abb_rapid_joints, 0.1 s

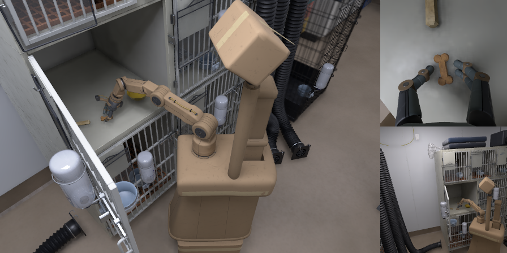R joints 31 64 39 5 63 20, 542 -213 949, 50 5 -86, 19 -98 6, 36, tips 0 -25 122, 10 24 123, -10 27 123. Torso joints 451. Camera 146 831 1973, -2 -69 -73, -100 2 0
MoveAbsJ [31.4,64.3,38.7,4.8,63.4,20.2], vmax, fine, tool0;
g_MoveTo 35.8;
Set_thumb [0.0,-24.6,122.2];
Set_index [9.7,24.1,122.7];
Set_middle [-9.7,27.1,123.0];
Set_torso [450.7];

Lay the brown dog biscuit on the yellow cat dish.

MoveAbsJ [31.6,64.7,38.3,5.1,63.9,18.7], vmax, fine, tool0;
g_MoveTo 27.1;
Set_thumb [0.0,-19.6,122.2];
Set_index [9.7,20.1,122.7];
Set_middle [-9.7,23.0,123.0];
